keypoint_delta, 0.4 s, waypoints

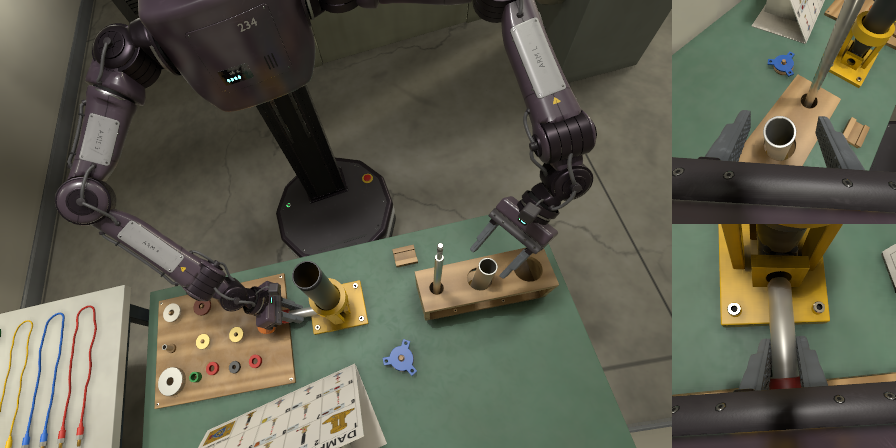R -322 1014 202, 55 83 -9, 16 -21 -96, 24. L 152 802 254, -57 67 -47, -63 0 78, 66. Base. Camera 1745, -19 89 40, 98 21 0

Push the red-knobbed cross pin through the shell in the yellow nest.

R491496499513490480506500526 L500500500500500500500500500 B500500501
